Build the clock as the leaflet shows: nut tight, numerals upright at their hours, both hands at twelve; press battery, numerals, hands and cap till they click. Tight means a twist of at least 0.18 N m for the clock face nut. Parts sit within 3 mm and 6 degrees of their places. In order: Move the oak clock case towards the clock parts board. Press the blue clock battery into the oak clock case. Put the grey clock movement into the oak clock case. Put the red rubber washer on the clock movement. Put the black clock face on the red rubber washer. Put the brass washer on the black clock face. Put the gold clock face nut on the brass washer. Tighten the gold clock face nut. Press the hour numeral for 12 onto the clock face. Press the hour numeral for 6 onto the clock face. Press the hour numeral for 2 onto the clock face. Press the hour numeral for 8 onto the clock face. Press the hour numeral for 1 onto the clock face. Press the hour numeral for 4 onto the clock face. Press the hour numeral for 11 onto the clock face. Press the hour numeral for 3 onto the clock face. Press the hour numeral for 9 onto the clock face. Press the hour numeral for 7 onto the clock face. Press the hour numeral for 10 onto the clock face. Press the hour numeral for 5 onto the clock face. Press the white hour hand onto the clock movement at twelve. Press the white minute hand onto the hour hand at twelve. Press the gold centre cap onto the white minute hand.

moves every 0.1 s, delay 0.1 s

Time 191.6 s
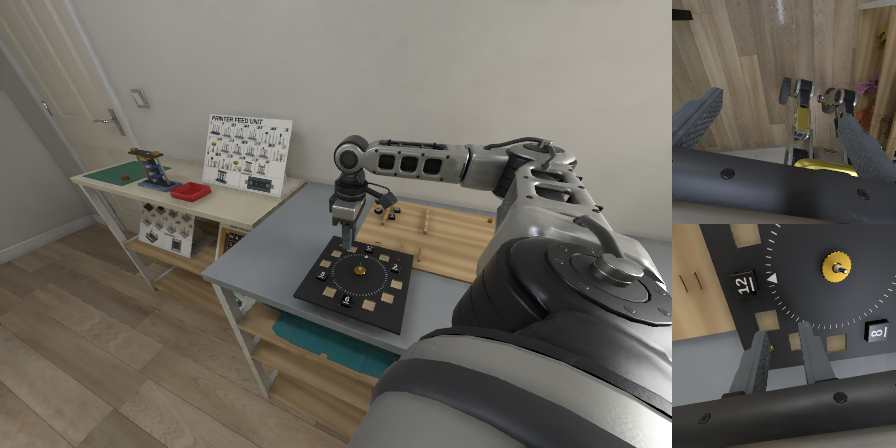C535 R507589357500600500468500405028e576534332 L393530226500600500565500576110e398504161 E451534

R539505551501496500500
R539505552501496500500
R539505552501497500500
R538505551501497499500
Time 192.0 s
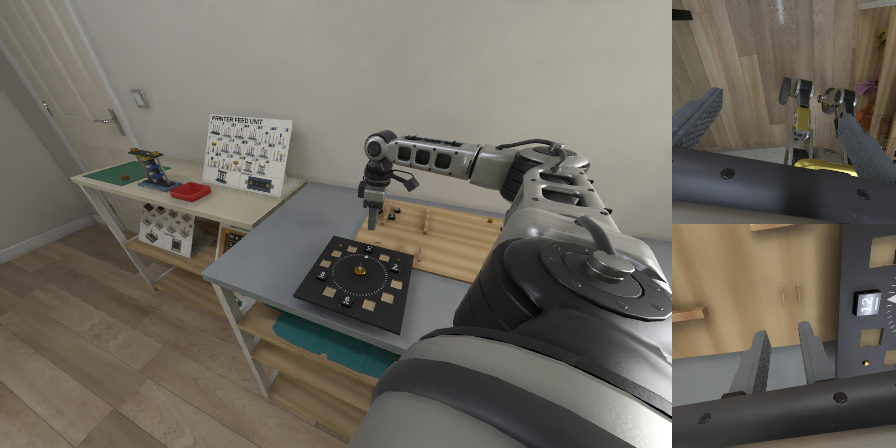C535 R527591382500600499473499404028e578535331 L393530226500600500565500576110e398504161 E451534

R536506548501496499500e480497513 Le500500501
R531507541
R524507533501498500500
R515511522
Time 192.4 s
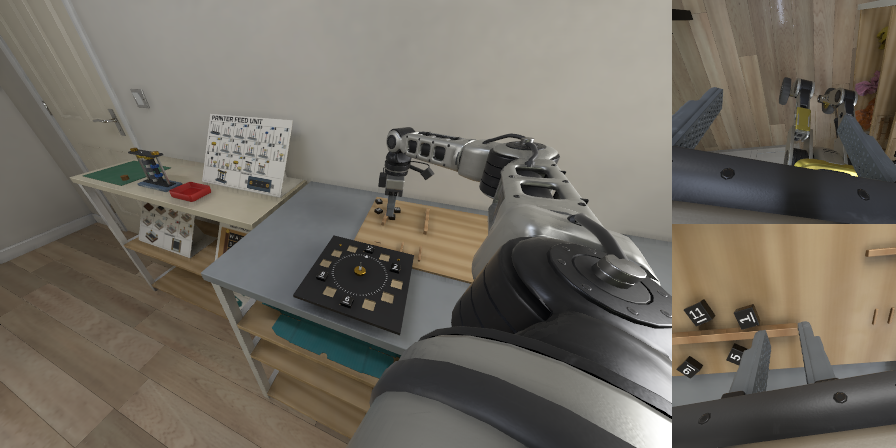C535 R543593402500600499478499403028e570534336 L393530226500600500565500576110e398504161 E451534

R508511514501499499500
R503507507
hold
hold
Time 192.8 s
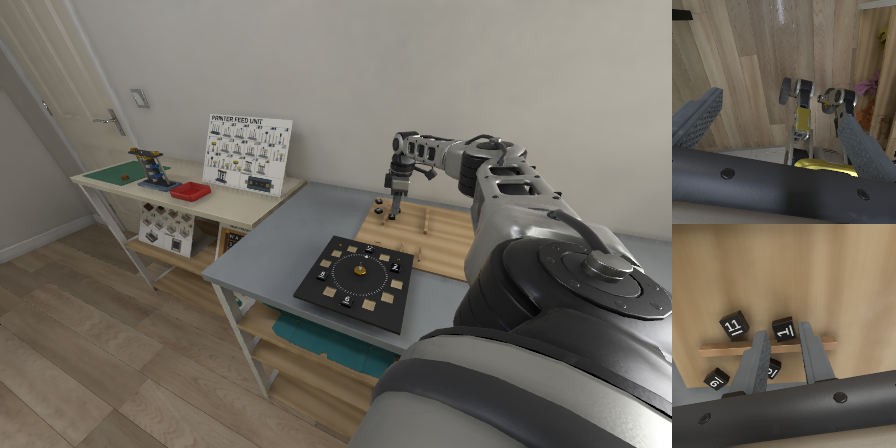C535 R548597409500600500479500402028e563535339 L393530226500600500565500576110e398504161 E451534

R500500500
hold
R500503500500499500500
R499509500500497500500
R499512500
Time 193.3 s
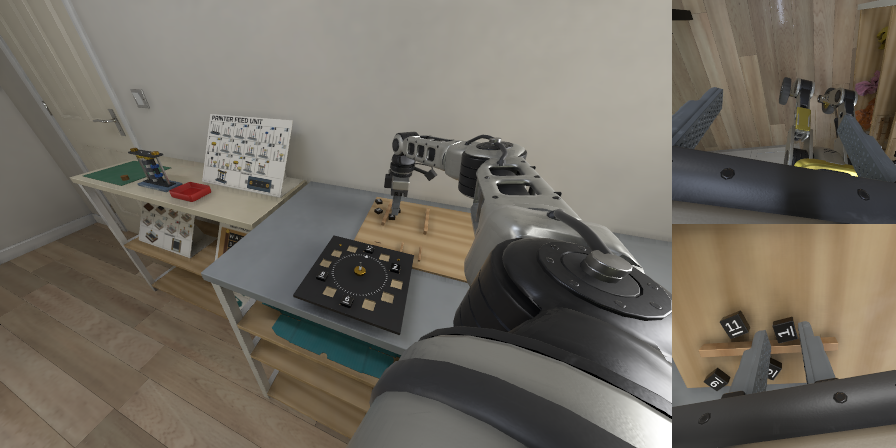C535 R548598409500600500480500402028e563535339 L393530226500600500565500576110e398504161 E451534

R500512500500499500500
R500509500
hold
hold
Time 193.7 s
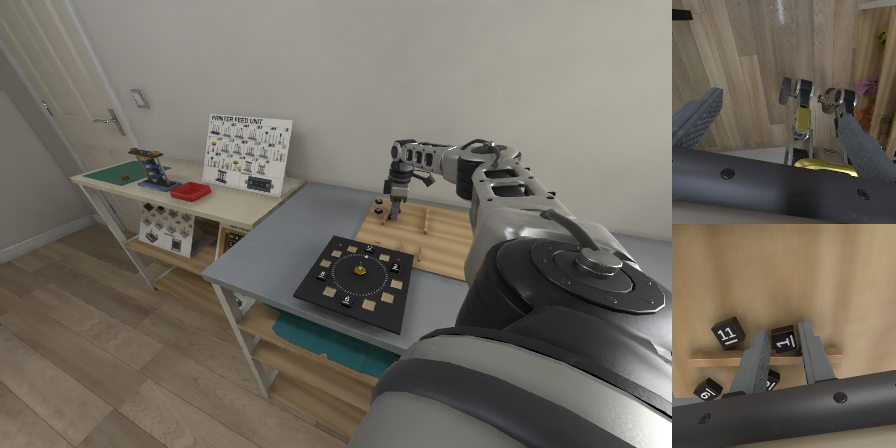C535 R547603409500600500482500402028e562537340 L393530226500600500565500576110e398504161 E451534

R501500500500500500472
hold
hold
R500500500
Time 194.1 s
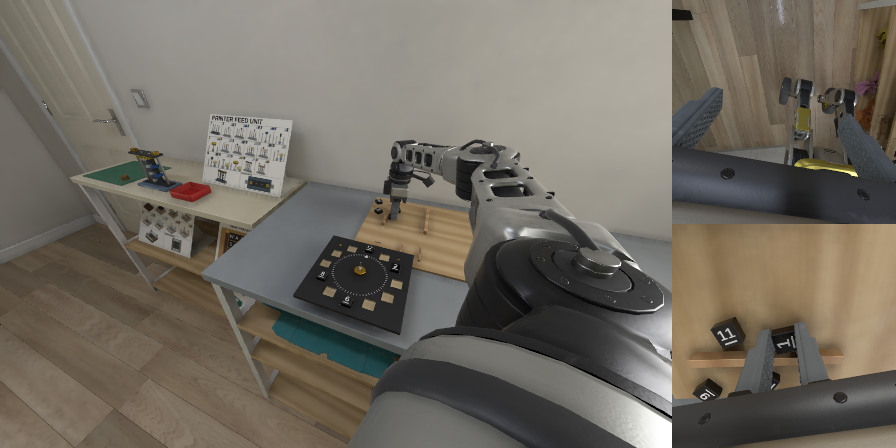C535 R548603409500600500482500402021e562537340 L393530226500600500565500576110e398504161 E451534

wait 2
R500491500
R499482498
R496476487500501500500
R492475474500502500500
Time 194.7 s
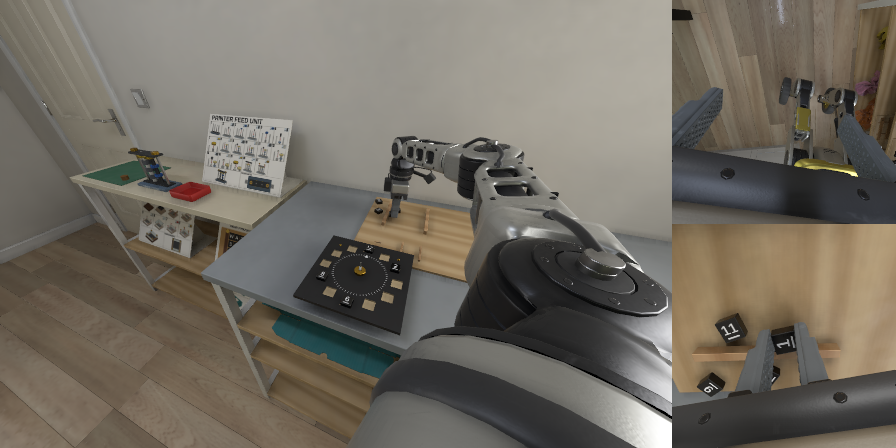C535 R547599409500600500482500402021e563536339 L393530226500600500565500576110e398504161 E451534

R489481462500504500500
R486489453499505500500
R484493447499505501500
R482493442499506501500
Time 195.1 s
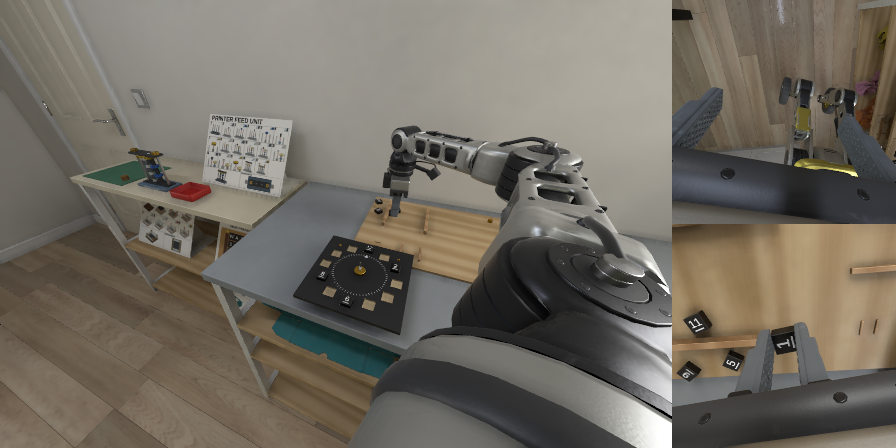C535 R544591396501600501478501402021e578535331 L393530226500600500565500576110e398504161 E451534

R482494439499506500500e523507476
R482495439499506500500e519509479
R483498446498506500500
R486501455498505500500
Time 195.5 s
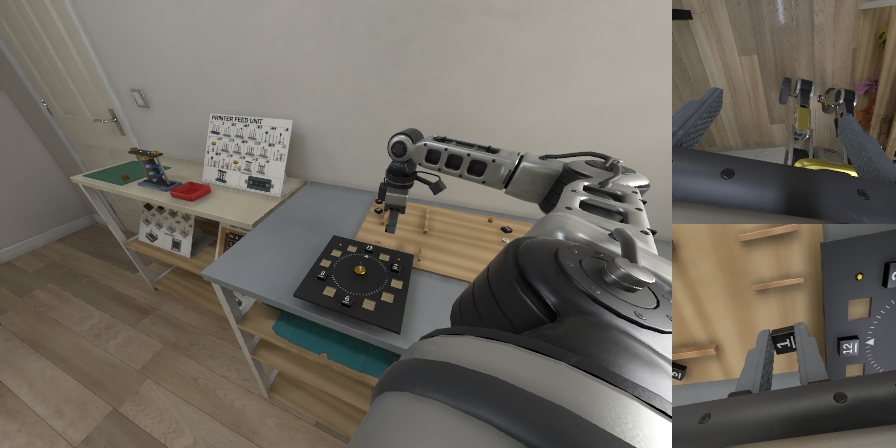C535 R535588368501600502468502405021e590538320 L393530226500600500565500576110e398504161 E451534

R490505467
R494508479499502501500
R496508489
hold
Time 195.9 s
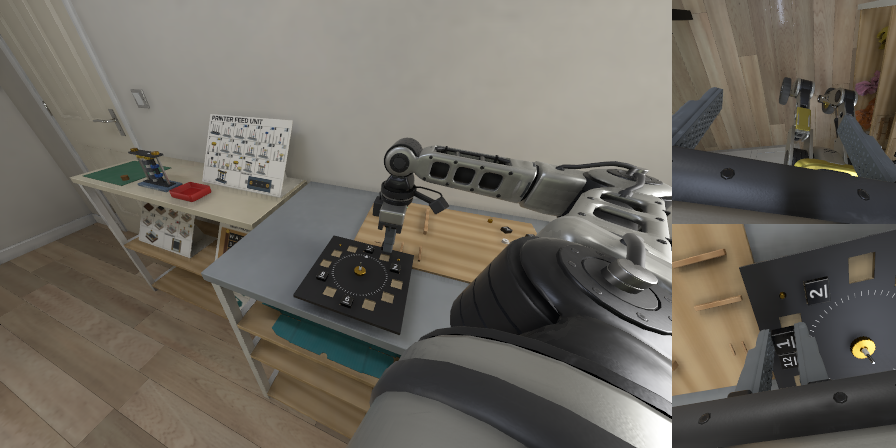C535 R531589353500600501463501407021e593538316 L393530226500600500565500576110e398504161 E451534

hold
R500501500
R500506500
R500511500
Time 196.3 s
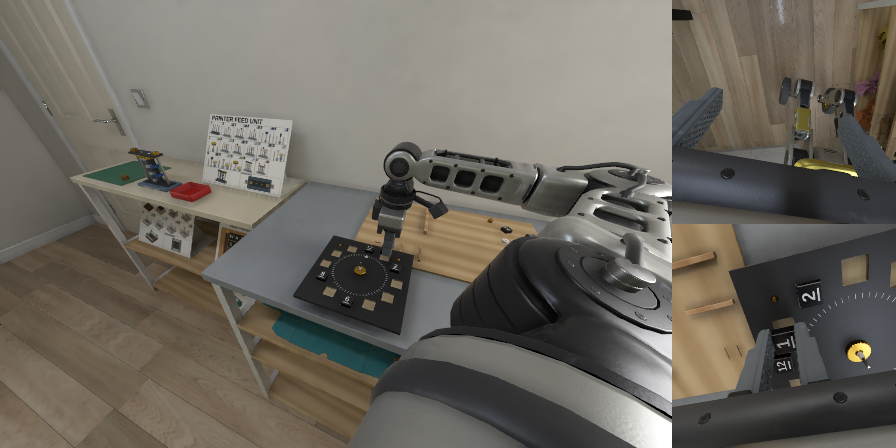C535 R530591352500600500463500407021e593538316 L393530226500600500565500576110e398504161 E451534

R500511500
R500509500
R501508500
R500507500
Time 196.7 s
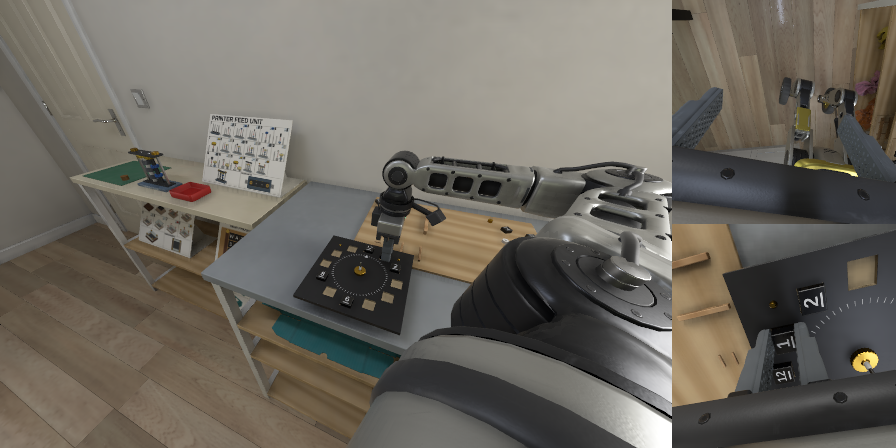C535 R530595352500600500463500407021e593538316 L393530226500600500565500576110e398504161 E451534

R500505500
hold
hold
R500502500
R500500500
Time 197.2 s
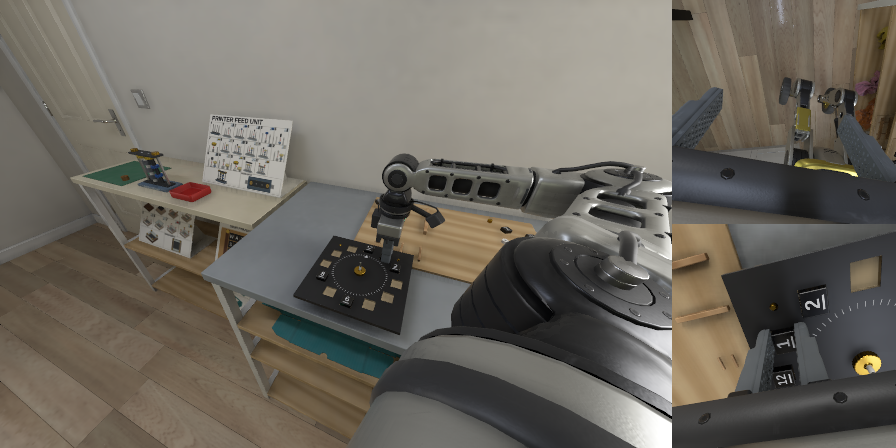C535 R531596352500600500463500407021e593538316 L393530226500600500565500576110e398504161 E451534

hold
hold
hold
R500500500500500500514
R500500500500500500507
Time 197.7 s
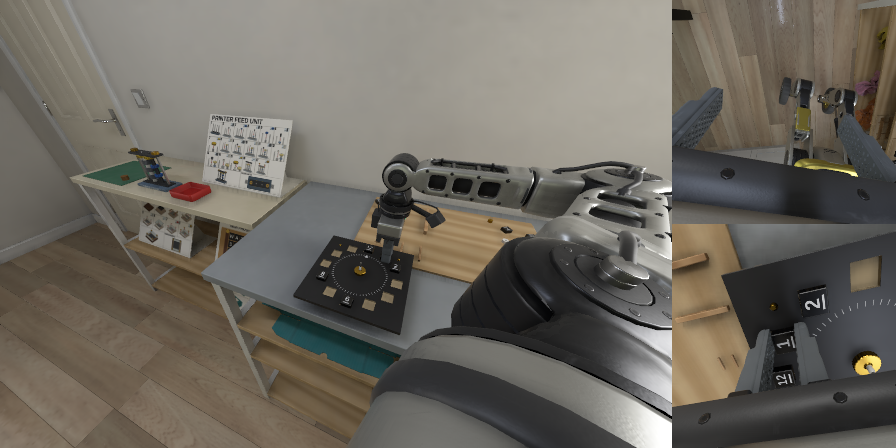C535 R531596352500600500463500407021e593538316 L393530226500600500565500576110e398504161 E451534

hold
hold
hold
hold
R500491500
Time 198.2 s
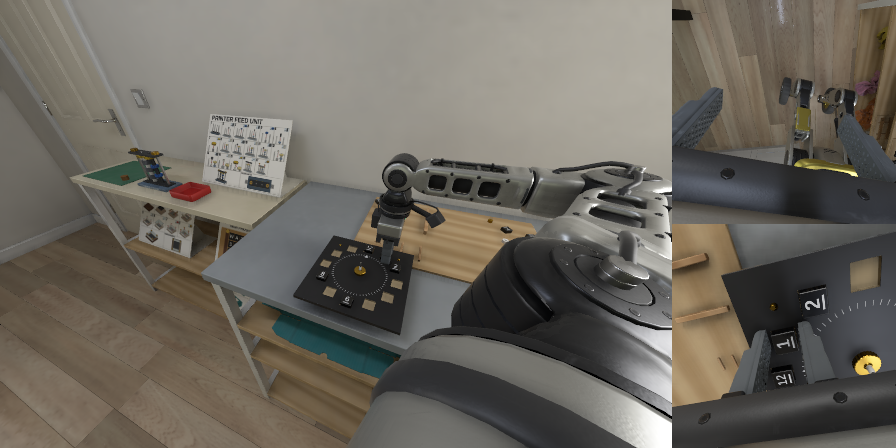C535 R531596352500600500463500407028e593538316 L393530226500600500565500576110e398504161 E451534

R503483500499502500500
R518482498497511500500
R536487497494521499503e514508479
R551494496491529498500
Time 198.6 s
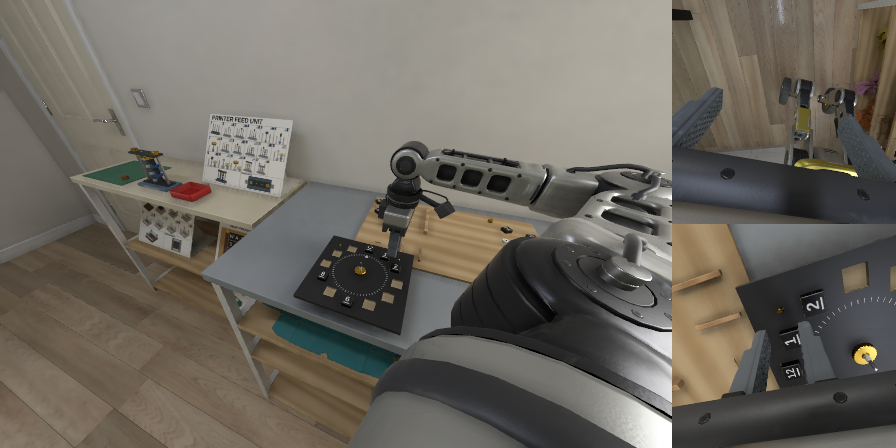C535 R536589351500600497453497412028e595538314 L393530226500600500565500576110e399504161 E451534

R559501495490534497500
R563505494490536495500e515493471
R562507494490535494500e512482476
R560506495490534493500e508483483
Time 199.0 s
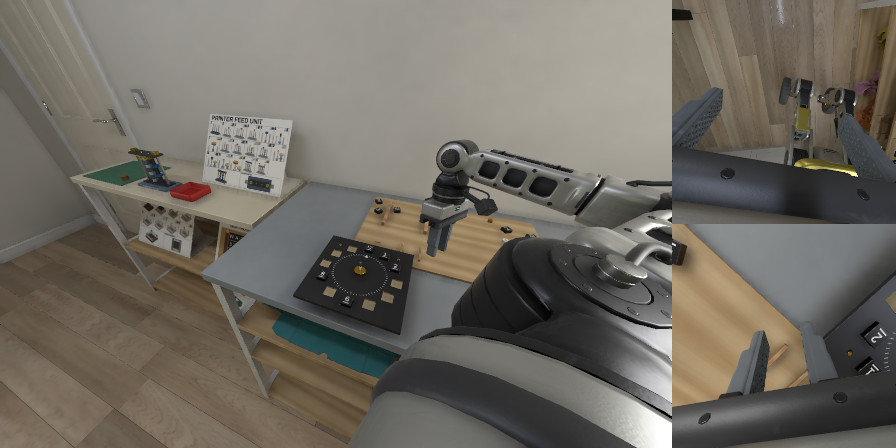C535 R562590349500598482415490448031e602539301 L393530226500600500565500576110e398504161 E451534

R557506495490532492500e504481489 Le500500500
R549508495492527492500e502485494
R538509495494521493500e501492496
R524510495496513495500
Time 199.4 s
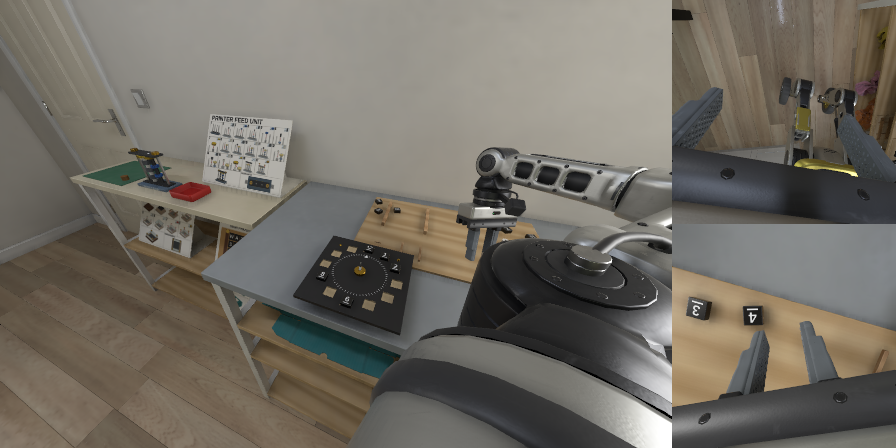C535 R585593347499595469400496492031e604532295 L393530226500600500565500576110e398504161 E451534

R514511496498507497500
R506507498499503499500
hold
hold
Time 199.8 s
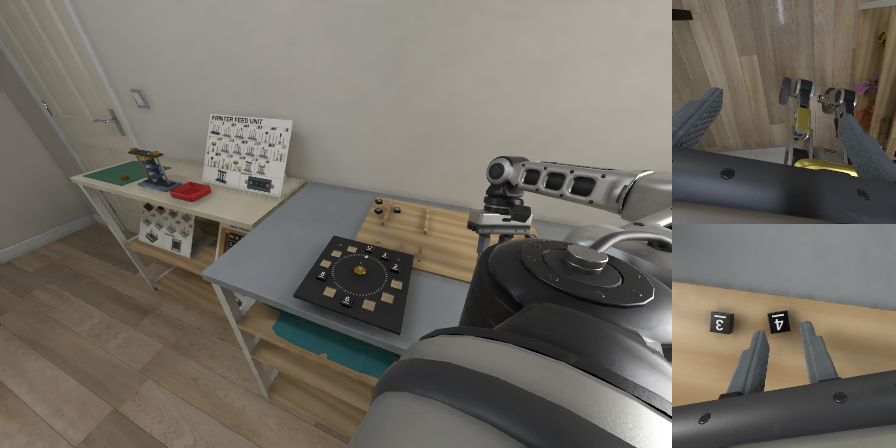C535 R591597346499594466400499502031e604531295 L393530226500600500565500576110e398504161 E451534

R500500500500500499500
hold
R501503498500501500500
R502508494500503500500
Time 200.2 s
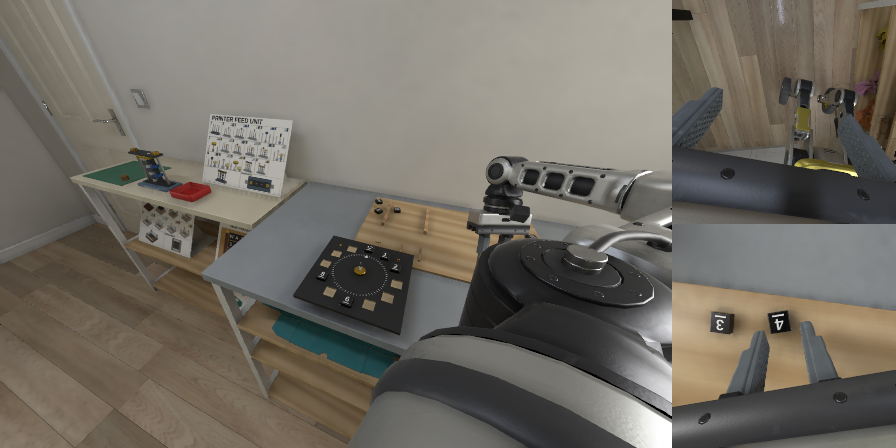C535 R591597346499594466400500502031e604531295 L393530226500600500565500576110e398504161 E451534

R503512492500504500500
R502512493500503500500
R500509495
R500504498
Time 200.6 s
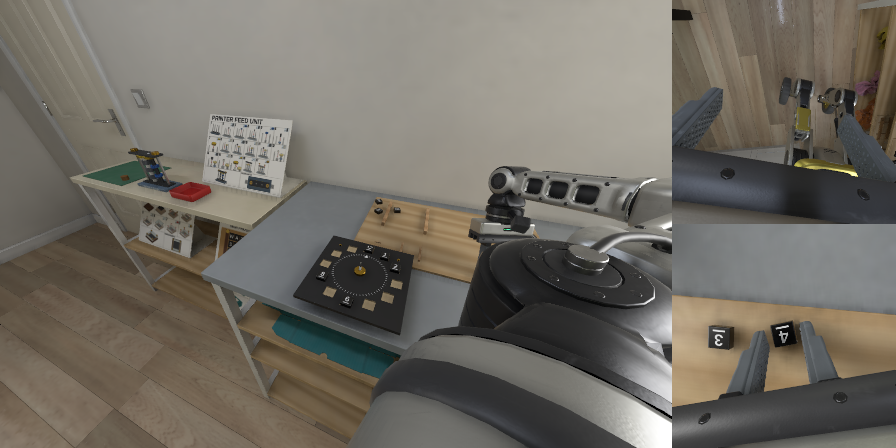C535 R592601343498594466400500507031e605531293 L393530226500600500565500576110e398504161 E451534

R500501500
hold
R500500500500500500469
hold
hold
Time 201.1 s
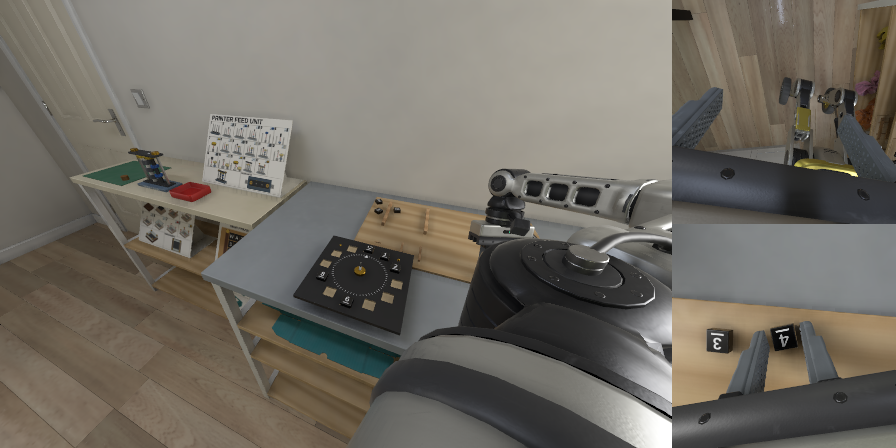C535 R592602342498594466400500507022e605531293 L393530226500600500565500576110e398504161 E451534

hold
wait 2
R498491500
R493483498500501500500
R476480492500503500500
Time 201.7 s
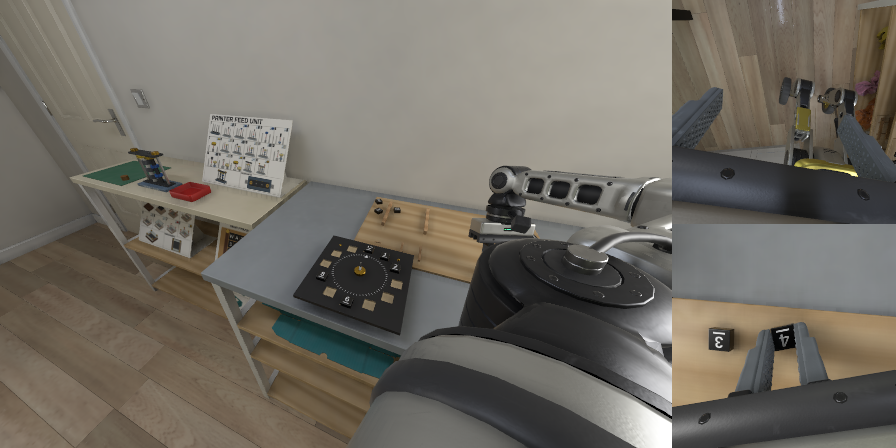C535 R591599342498594466400500507021e605531292 L393530226500600500565500576110e398504161 E451534

R459482487500506500500e502500493
R446485484500507500500
R439488482500508501500
R435490481500509501500
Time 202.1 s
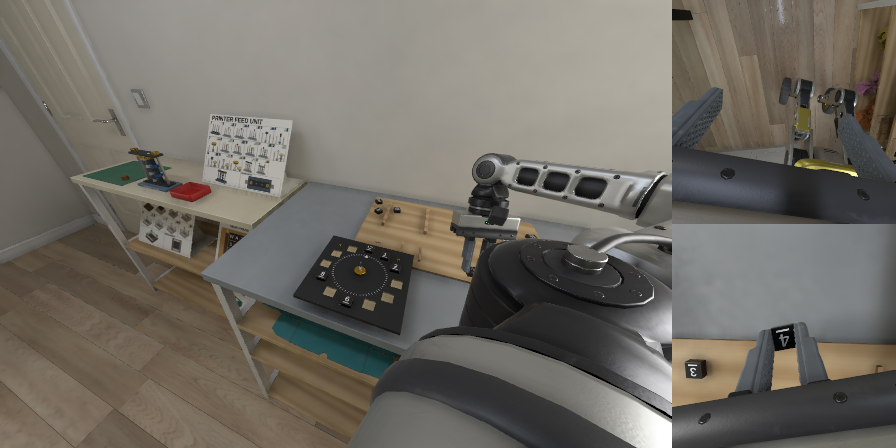C535 R572592336495594467401501516021e606530290 L393530226500600500565500576110e398504161 E451534

R435491480499509501500e496504515
R435492480499509501500e492506523
R437493482499509501500e490506528
R445495484499508501500
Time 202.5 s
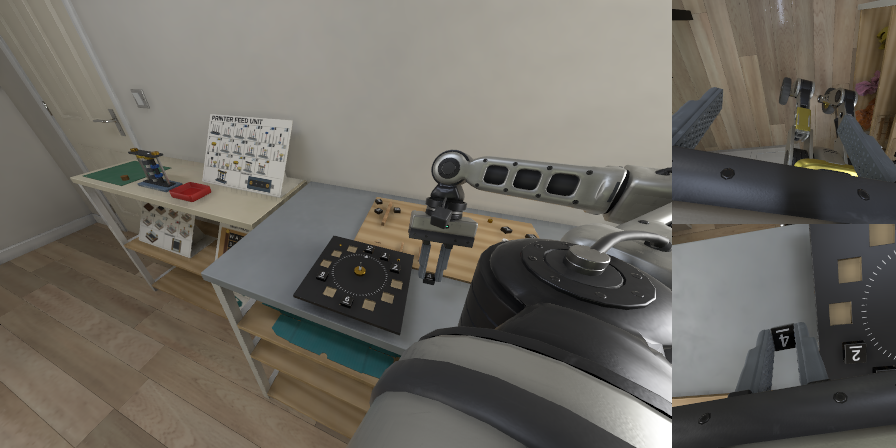C535 R544588328491594468404501529021e604531297 L393530226500600500565500576110e398504161 E451534

R456499487500506501500
R469504491500504500500
R481508494
R491506498499501501500
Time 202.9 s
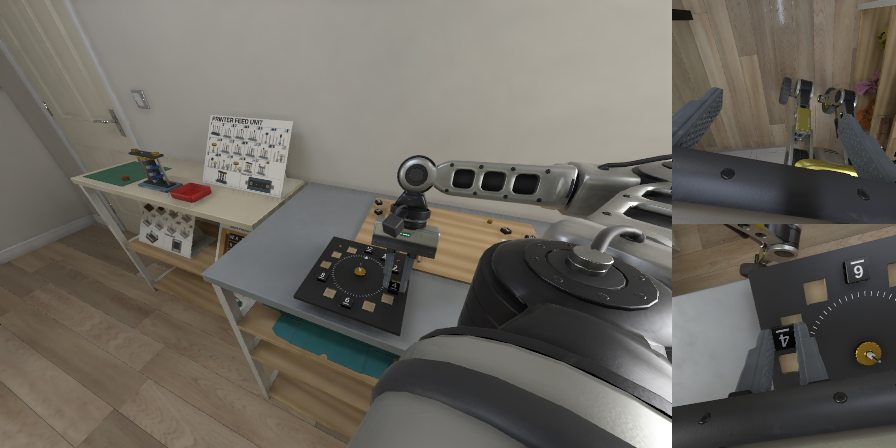C535 R527589322489594468407501536021e599533308 L393531226500600500565500576110e398505160 E451534

R497502500500501501500
R500500500
hold
R500501500
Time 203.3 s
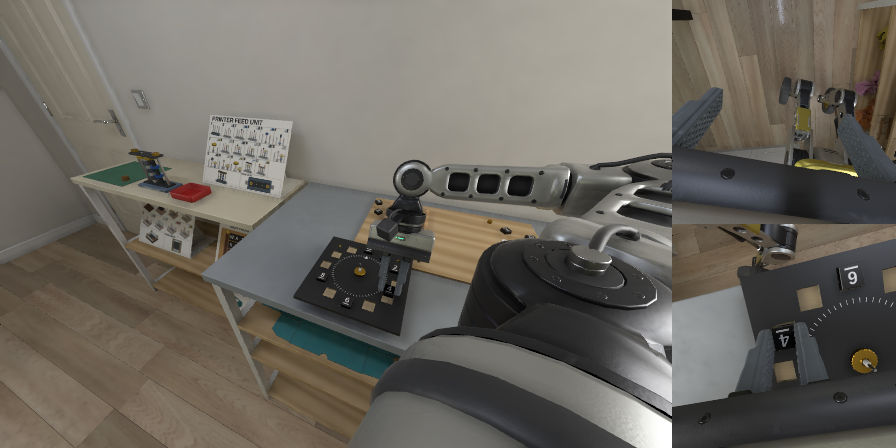C535 R526590322488594468407500537021e598533310 L393531226500600500565500576110e398505160 E451534

R500506500
R500511500
R500511500
R500509501
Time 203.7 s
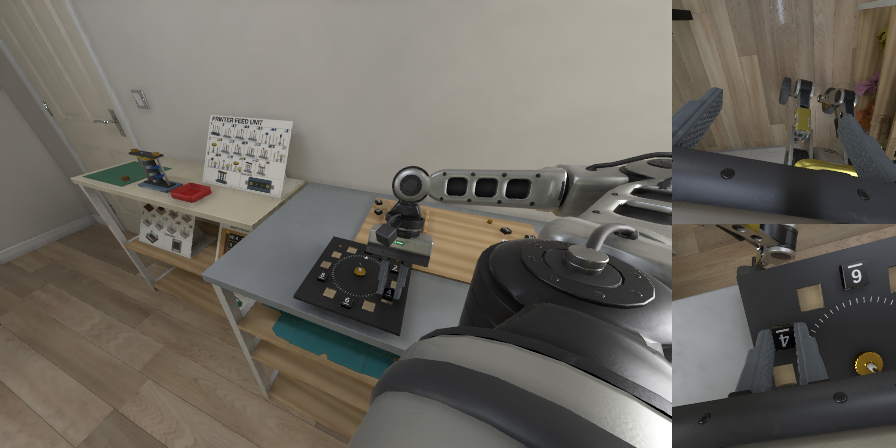C535 R526594322488594468407501537021e597532310 L393531226500600500565500576110e398505160 E451534

R500508500
R500507500
hold
hold
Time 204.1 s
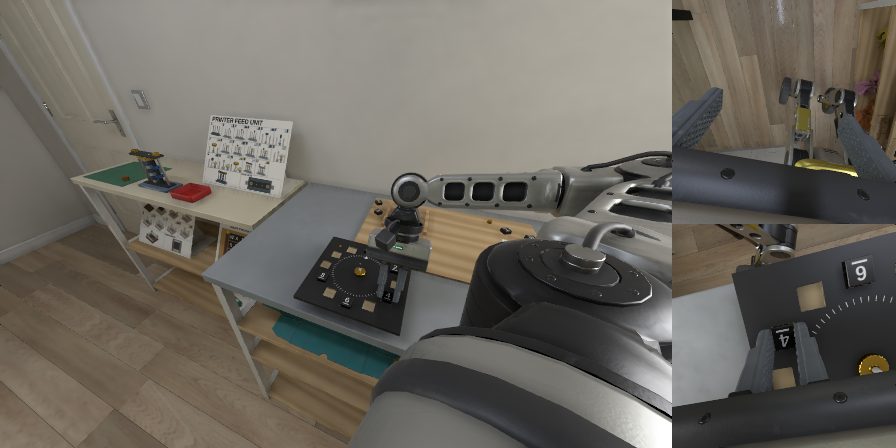C535 R526596322488594468407500537021e597532311 L393531226500600500565500576110e398505161 E451534

hold
R500502500
R500500500
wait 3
R500500500500500500515
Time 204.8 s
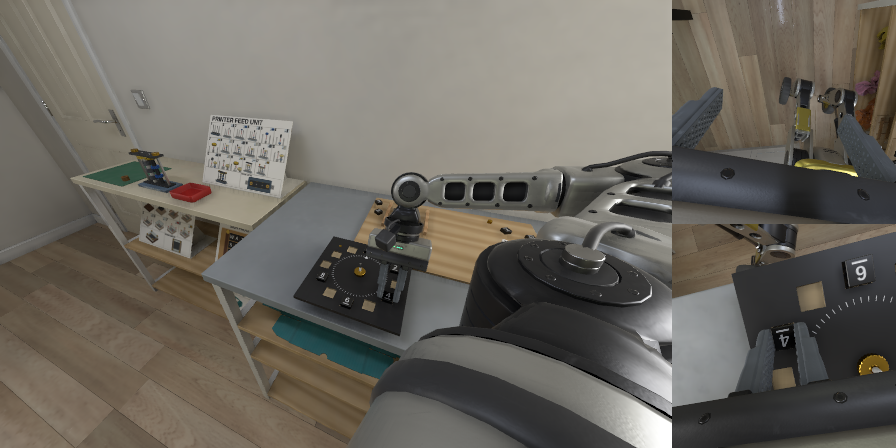C535 R526596322488594468407500537021e597532310 L393531226500600500565500576110e398505160 E451534

R500500500500500500507
hold
hold
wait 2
R500490501
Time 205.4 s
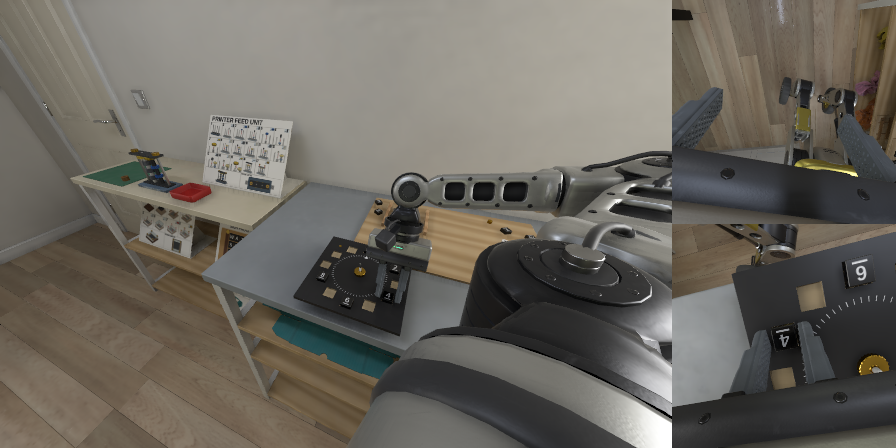C535 R526596322488594468407500537028e597532310 L393531226500600500565500576110e398505160 E451534

R501481503501497501500e503504496
R505482515507484504500e501505498
R508488528513470507500e501504499
R511495537516461507500e500503501
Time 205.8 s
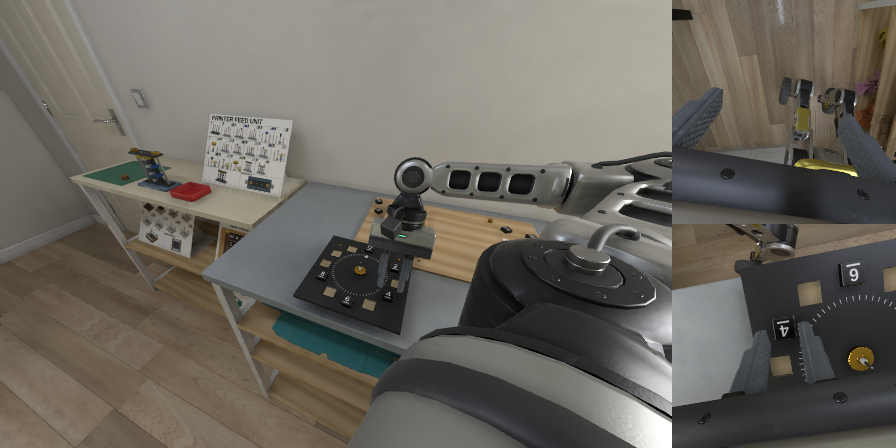C535 R526590324488594469405498532028e598533309 L393530226500600500565500576110e398504161 E451534

R513500541518456506500
R513502542518454504500
R513503542518453502500
R513504543518453499500
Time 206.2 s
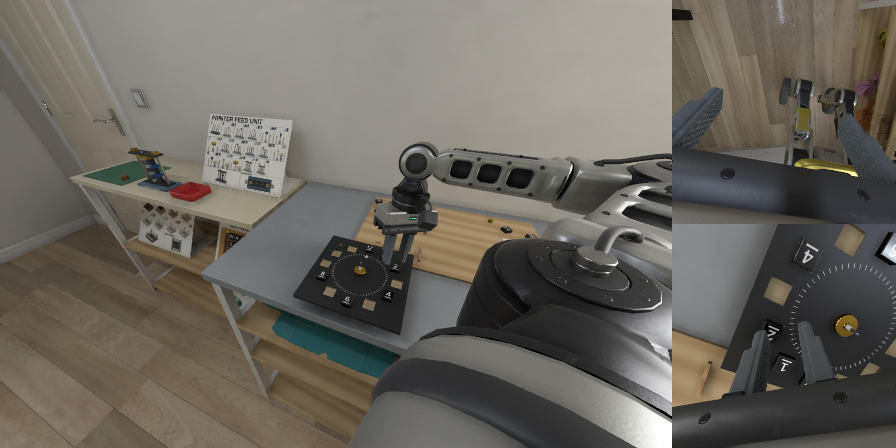C535 R532588342491599490408488462028e598533310 L393530226500600500565500576110e398504161 E451534

R513504543518453497500e499502502
R513503543517453494500e500504502
R513503543517453492500
R513503543516453489500
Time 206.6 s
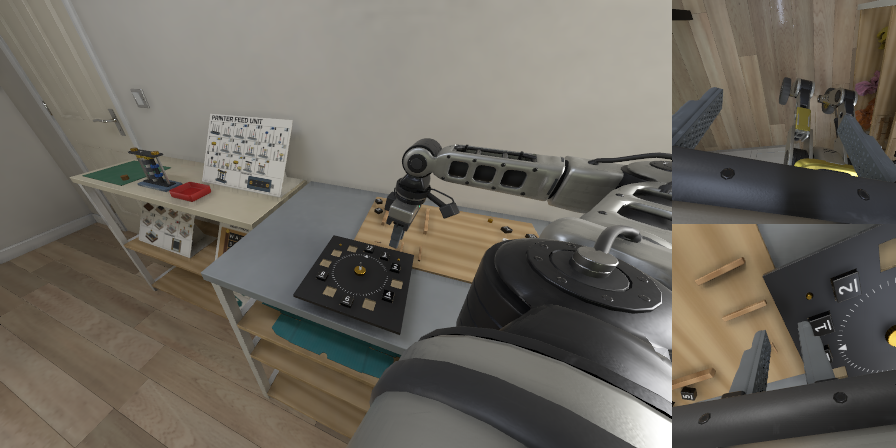C535 R537589359494599509448504415028e597534311 L393530226500600500565500576110e398504161 E451534

R513503542516454487500
R513502542516455484500
R513502542515455482500
R512502543514456480500
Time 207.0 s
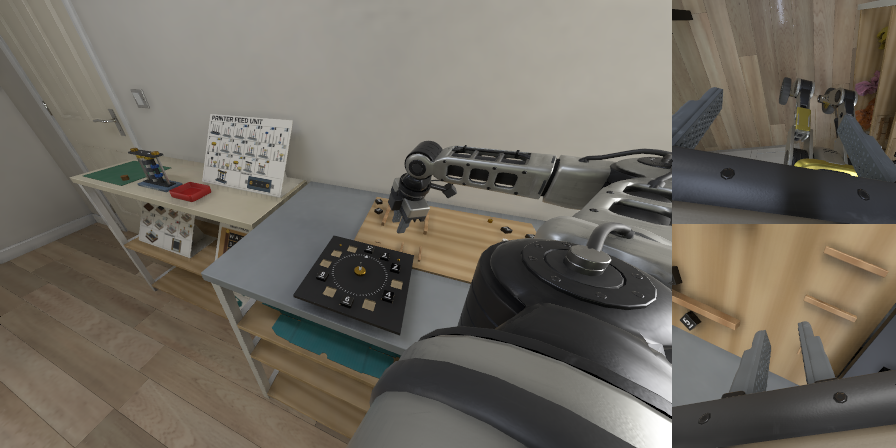C535 R543591380498595532527531409028e596533312 L393530226500600500565500576110e398504161 E451534

R512503543514458478500e496503507
R512503542514460476500
R512503540513463475500
R510505536511468477500
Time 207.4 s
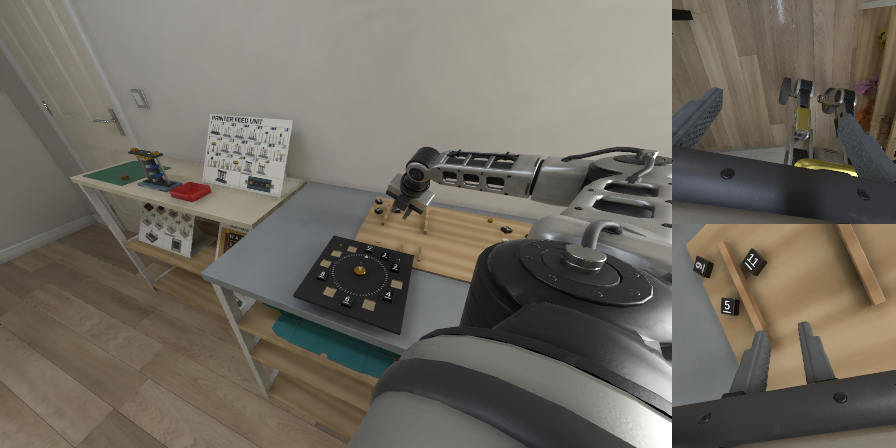C535 R549592399501586551584527452028e593533316 L393530226500600500565500576110e398504161 E451534

R508506532509474481500
R506508525506483486500
R504509518504490491500
R501507509
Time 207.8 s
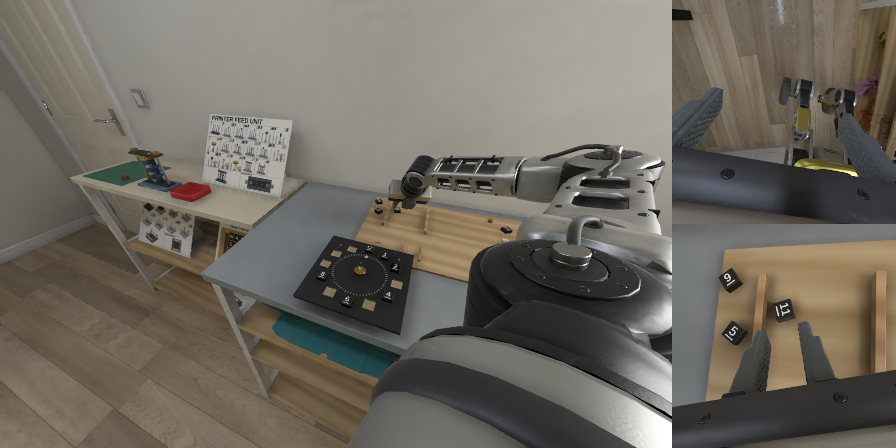C535 R552594413503578563600503491028e589533320 L393530226500600500565500576110e398504161 E451534

R500502503
hold
hold
R500506505
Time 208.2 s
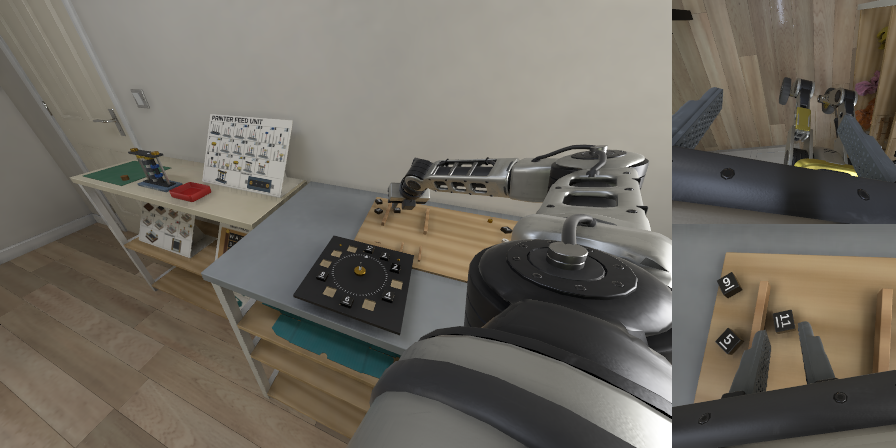C535 R553596415503577564600500495028e588533322 L393530226500600500565500576110e398504161 E451534

R501512510
R500514510
R500511508
R500506505
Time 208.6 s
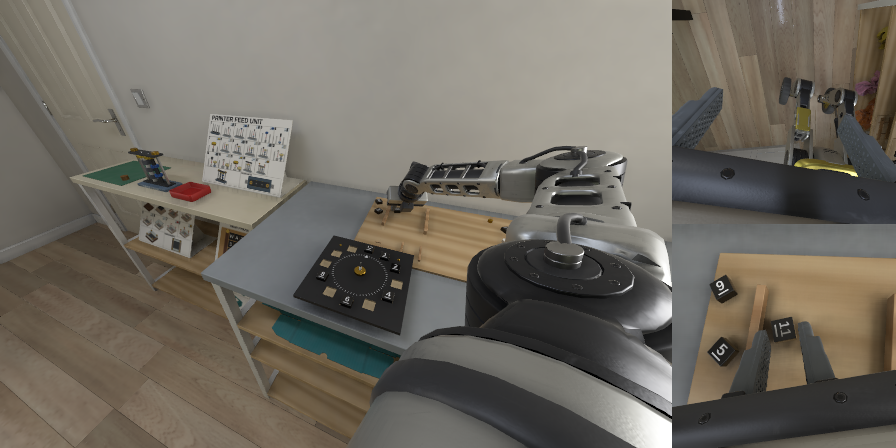C535 R553600419503577564600500495028e586534324 L393530226500600500565500576110e398504161 E451534

hold
hold
R500499500500500500472
hold
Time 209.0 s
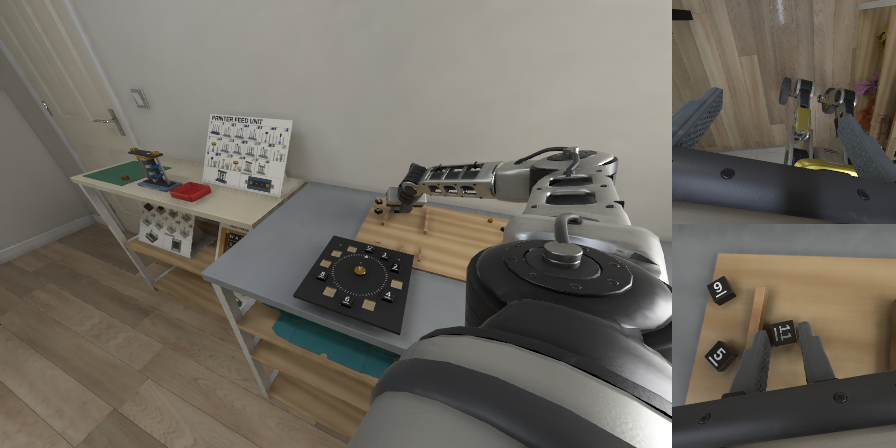C535 R553601420503577564600500495027e584535326 L393530226500600500565500576110e398504161 E451534

R500500500
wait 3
R500491500
R499482499500501501500
R496479494499509509500
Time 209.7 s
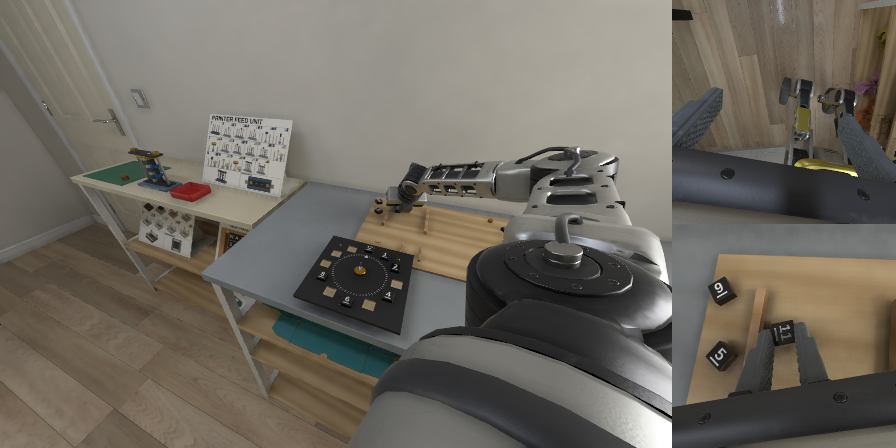C535 R553601420503577564600500495021e585535325 L393530226500600500565500576110e398504161 E451534

R493480490499519519500
R489486485497527528500
R487491482496533533500
R486495481494535534500
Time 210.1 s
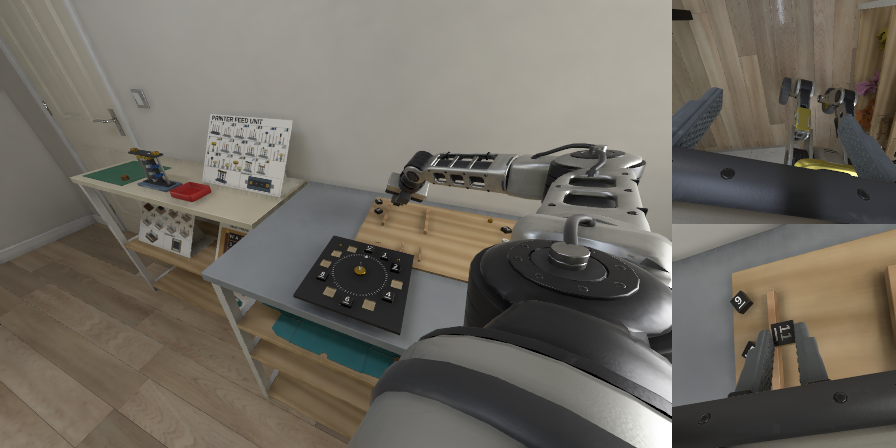C535 R551592417500578563595520475021e588533322 L393530226500600500565500576110e398504161 E451534

R486497481493536534500e508503492
R486497481492537534500
R486498481491537533500
R485498480490537532500
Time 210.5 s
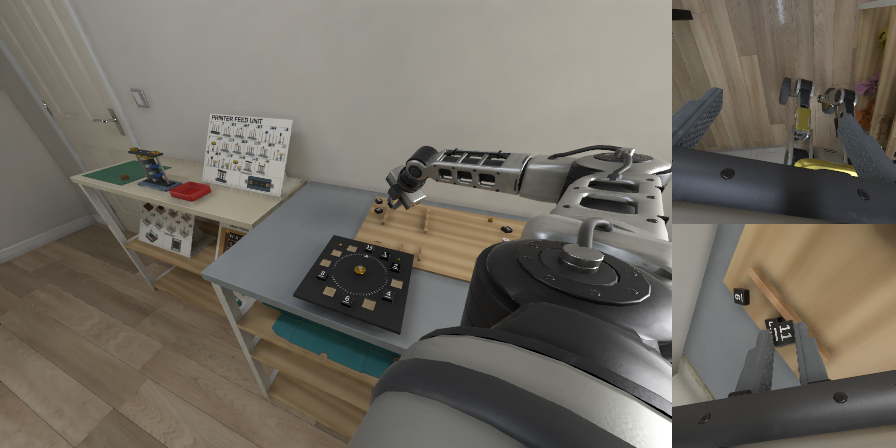C535 R544589407490582557539556427021e591533318 L393530226500600500565500576110e398504161 E451534

R486498480489538532500
R486498481487538531500
R486499481486538531500e505505494 Le499500500
R485499481486538530500e505506493
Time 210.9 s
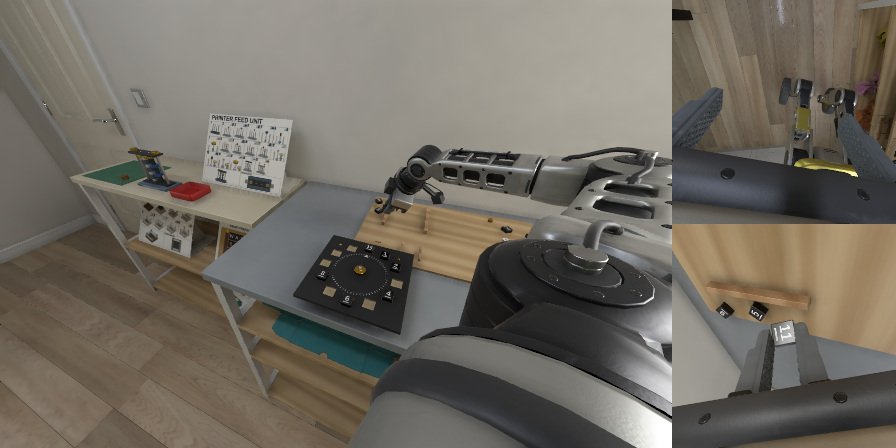C535 R538588399481584551467543416021e594533315 L393530226500600500565500576110e398504161 E451534

R485499480485538529500e504504493
R486499480483538528500
R486498481482538528500
R486498481481538527500
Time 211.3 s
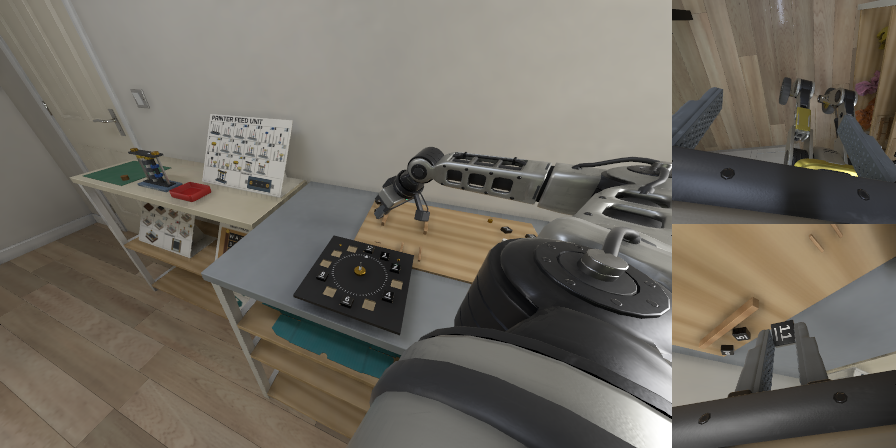C535 R532588391473584546419506442021e596536312 L393530226500600500565500576110e398505161 E451534

R486498480480538526500
R486498480479538526500e503504494
R486498481478538525500e504507493
R486498481476538524500
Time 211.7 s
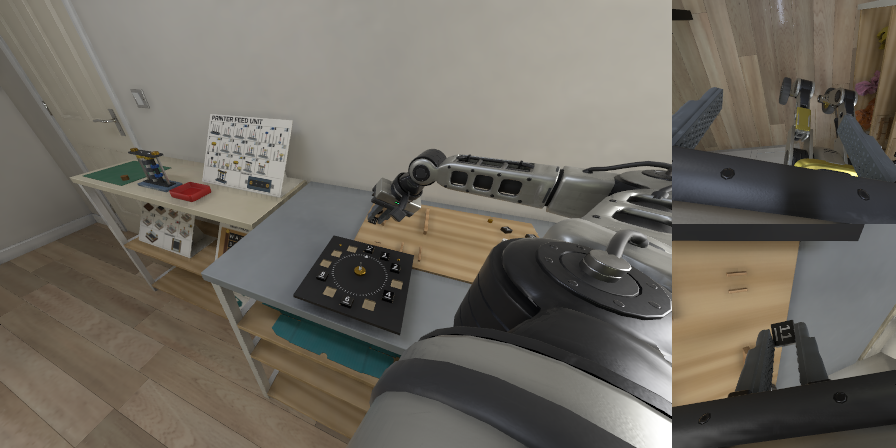C535 R525587381462584539411456508021e598536310 L393530226500600500565500576110e398505161 E451534

R486498480475537524500
R486498480475537523500
R486499481474537521500
R486499482474535520500
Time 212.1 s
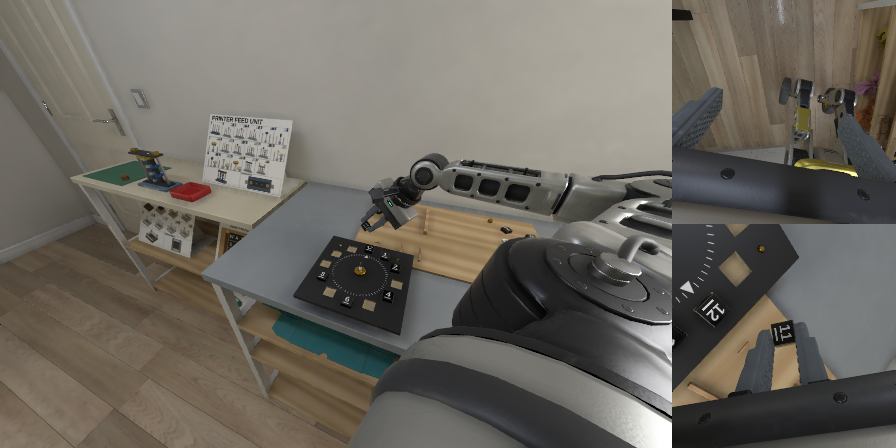C535 R519587372453582533453445569021e599538307 L393530226500600500565500576110e398505161 E451534

R487500482474533519500e502505495
R488501483474531518500
R489502485476529516500
R491505486479524512500
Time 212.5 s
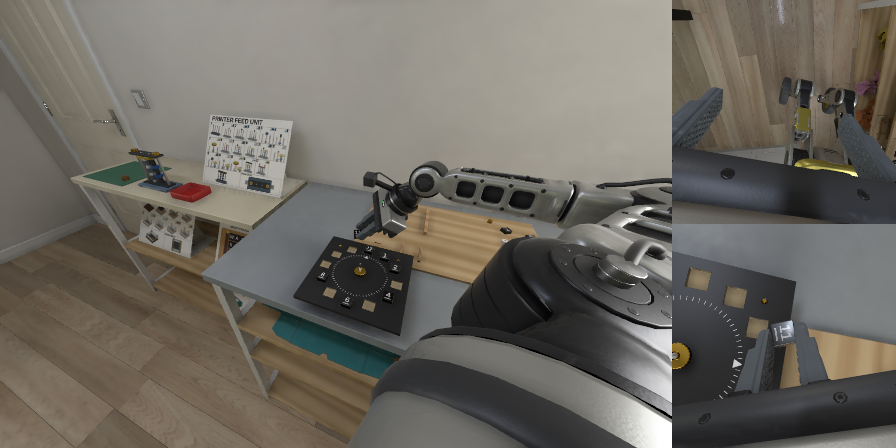C535 R513587365444579527509474596021e600539305 L393531226500600500565500576110e398505161 E451534

R493507490484517509500
R496505495491509505500
hold
hold
